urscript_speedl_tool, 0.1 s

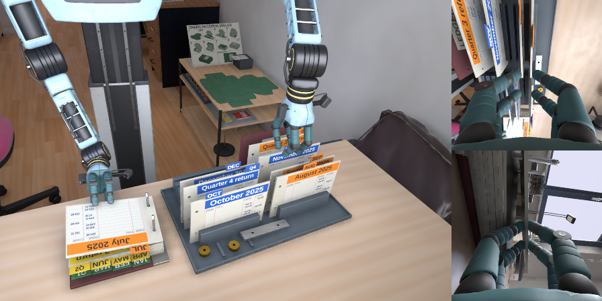R -276 621 598, 37 -3 -93, 11 -99 8, 0, tips 19 -8 130, 19 6 131, -19 6 131, -19 -8 130. L 183 461 658, 0 100 0, 41 0 -91, 16, tips 19 16 131, 19 -16 131, -19 -17 131, -19 16 131. Base. Camera 1438, 4 59 81, 100 -6 0

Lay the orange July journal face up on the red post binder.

speedl(in_tool([0.000, 0.000, 0.000, 0.00, 0.00, 0.00]), a=5) # right
rq_move(255) # right
set_thumb([0.000, 0.000, 0.000]) # right
set_index([0.000, 0.000, 0.000]) # right
set_middle([0.000, 0.000, 0.000]) # right
set_ring([0.000, 0.000, 0.000]) # right
speedl(in_tool([0.112, 0.020, 0.081, 0.00, 0.00, 0.00]), a=5) # left
rq_move(218) # left
set_thumb([0.000, 0.000, 0.000]) # left
set_index([0.000, 0.000, 0.000]) # left
set_middle([0.000, 0.000, 0.000]) # left
set_ring([0.000, 0.000, 0.000]) # left
set_base([0.000, 0.000, 0.00])
